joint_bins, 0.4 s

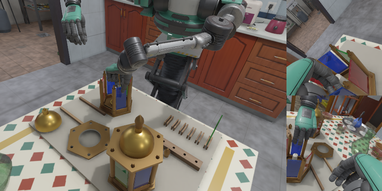R joints 44 99 -36 116 117 -46 -10, 453 -312 245, -2 27 -96, 89 44 10, 30, tips 15 24 124, 21 69 126, 4 69 125, -12 70 122, -28 72 109. L joints 89 -2 -83 35 118 -87 -91, 542 -71 140, -2 -3 -100, 58 82 -3, 6, tips 14 -37 124, 24 -57 125, 6 -57 125, -10 -42 57, -21 -41 52. Torso joints 229. Base. Camera 1015 194 515, -75 -28 -60, -41 91 10

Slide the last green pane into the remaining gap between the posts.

128 128 128 128 128 128 128 79 128 128 128 128 128 128 128 128 128 128 128 128 128 128 128 140 137 133 144 131 121 142 19 128 128 128 128 128 128 128 127 128 128 129 132 128 128 131 128 128 128 128
